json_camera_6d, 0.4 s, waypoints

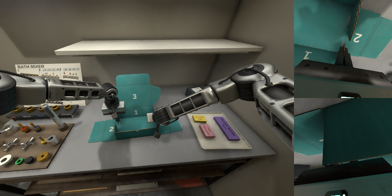R 46 125 603, -9 26 96, -99 9 -11, 26. L -172 124 576, -1 74 67, -99 9 -11, 2. Base. Head -8 38. Camera 1292, 0 -79 -62
{"right": {"position": [0.046, 0.125, 0.603], "rotation": [0.112, 0.963, -0.246, -0.990, 0.086, -0.112], "gripper": 0.026}, "left": {"position": [-0.172, 0.124, 0.576], "rotation": [0.140, 0.668, -0.731, -0.990, 0.085, -0.112], "gripper": 0.002}, "base": [0.000, 0.000, 0.000], "head": [-0.140, 0.664]}

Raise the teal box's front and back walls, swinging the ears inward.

{"right": {"position": [0.046, 0.127, 0.604], "rotation": [0.112, 0.964, -0.242, -0.990, 0.087, -0.113], "gripper": 0.026}, "left": {"position": [-0.172, 0.140, 0.576], "rotation": [0.128, 0.855, -0.502, -0.990, 0.082, -0.113], "gripper": 0.000}, "base": [0.000, 0.000, 0.000], "head": [-0.139, 0.664]}
